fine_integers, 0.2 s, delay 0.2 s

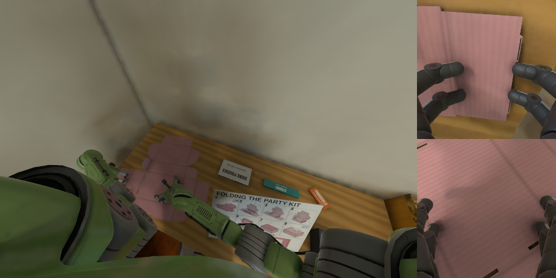R 309 282 26, 33 56 -76, 86 -51 0, 126, tips 18 -74 147, 18 74 147, -18 74 146, -18 -73 147. L 314 592 13, 0 -4 -100, 1 100 -4, 53, tips 18 36 133, 18 -33 132, -18 -33 132, -18 35 133. Base. Camera 102 15 839, 59 9 -80, 16 -99 0
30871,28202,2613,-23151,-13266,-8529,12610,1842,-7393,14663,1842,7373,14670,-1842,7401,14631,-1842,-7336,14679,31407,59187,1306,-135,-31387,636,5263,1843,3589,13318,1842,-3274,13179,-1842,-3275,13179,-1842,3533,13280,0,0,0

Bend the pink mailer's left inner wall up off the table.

30887,27954,1541,-23218,-13186,-8489,12610,1842,-7381,14669,1842,7362,14674,-1842,6282,15069,-1842,-6336,14979,31445,57998,2584,-149,-31193,-3186,3714,1843,2681,13013,1842,-3358,13174,-1842,-3358,13174,-1842,2826,13079,-1,-6,-2
